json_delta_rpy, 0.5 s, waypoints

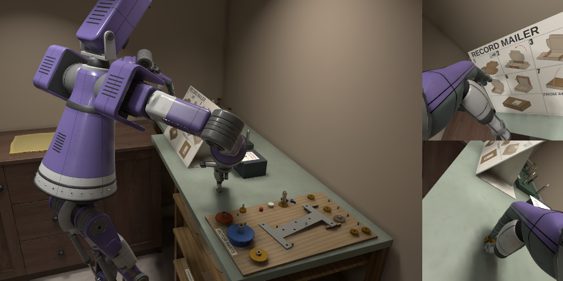R 330 -306 15, 4 -4 -100, 74 67 0, 2, tips 16 35 124, 16 59 125, 6 45 63, -10 43 56. L 496 175 245, 0 0 -100, -100 0 0, 96, tips 15 12 123, 21 -106 124, 4 -106 125, -13 -107 122. Base. Camera -627 -1011 725, 72 57 -39, 63 -77 4

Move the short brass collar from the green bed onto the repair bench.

{"right": {"position": {"x": 0.1, "y": -0.1, "z": -0.1}, "grip": 0.06, "thumb": {"thumb_x": 0.0, "thumb_y": -3.1, "thumb_z": 0.2}, "index": {"index_x": -0.1, "index_y": 2.8, "index_z": -0.1}, "middle": {"middle_x": 0.0, "middle_y": 0.1, "middle_z": 0.0}, "ring": {"ring_x": -0.1, "ring_y": -0.4, "ring_z": 0.2}}, "left": {"position": {"x": -0.1, "y": -0.1, "z": 0.0}}}
